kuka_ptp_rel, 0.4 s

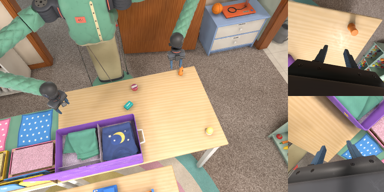R joints 73 59 -84 123 -102 88 12, 623 -249 954, 0 -1 -100, 80 -60 0, 66. L joints 79 103 -100 136 68 -62 35, 453 533 935, 24 -1 -97, 6 100 0, 52. Torso joints 729. Base. Camera 1317 193 2048, -52 6 -85, 19 98 -5

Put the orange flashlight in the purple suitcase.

R: PTP_REL {A1 0.15, A2 0.44, A3 -0.37, A4 0.73, A5 0.09, A6 -0.42, A7 -15.58}
R: GRIP(69.5)
L: PTP_REL {A1 -2.08, A2 4.90, A3 -2.54, A4 -2.21, A5 -1.04, A6 5.61, A7 -2.95}
